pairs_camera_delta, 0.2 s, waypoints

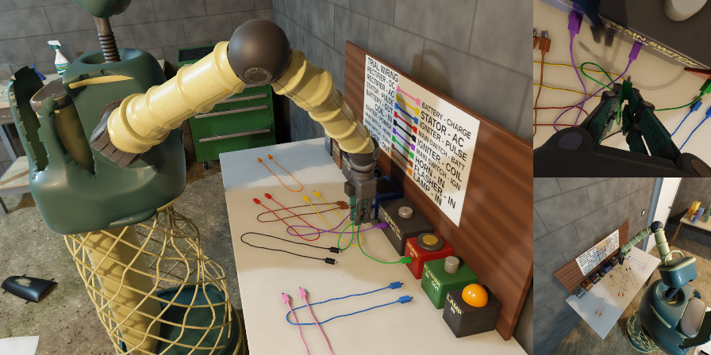R 286 120 1210, 8 85 52, 28 48 -83, 13. Base. Camera 850, -9 -86 -51

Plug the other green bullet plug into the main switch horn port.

position x=+27 y=+39 z=-4 rotation rx=+0.5 ry=+5.8 rz=+2.9 grip=-13 | base forward=+1 left=+0 turn_left=+0.0
